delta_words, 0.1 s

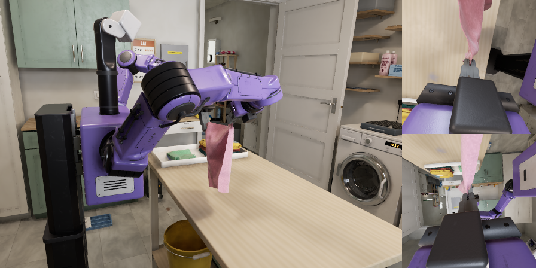R 107 176 921, -35 54 77, -88 9 -46, 3. L 26 250 1100, 20 88 -44, -91 0 -41, 2. Base. Camera 1357, 1 24 97, 100 -2 0

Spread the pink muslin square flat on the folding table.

R left 17 down 13 away 6 tipaway 8 cw 2 tipleft 6 close 3 L left 23 up 14 away 19 tipaway 8 tipleft 4 close 2 B500500500
